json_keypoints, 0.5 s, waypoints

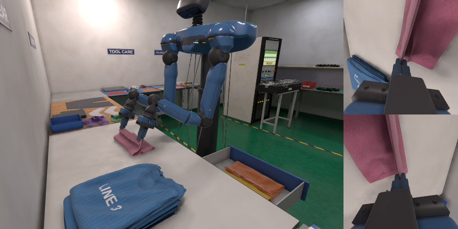R 490 -207 862, 44 1 -90, 90 2 44, 4. L 490 37 868, 45 1 -89, -89 -2 -45, 5. Base. Camera 898 840 1278, -59 -75 -29, -78 62 -1
{"right": {"points": [436.9, -207.6, 969.9, 478.6, -207.1, 856.7, 500.5, -206.7, 867.4]}, "left": {"points": [436.8, 36.5, 975.7, 479.0, 36.9, 862.6, 501.7, 37.3, 874.0]}, "base": [0.0, 0.0, 0.000]}

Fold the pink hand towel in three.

{"right": {"points": [408.6, -208.7, 938.9, 456.1, -208.2, 828.3, 473.8, -207.8, 837.7]}, "left": {"points": [406.1, 36.3, 941.9, 450.8, 36.7, 829.7, 474.4, 37.2, 842.3]}}
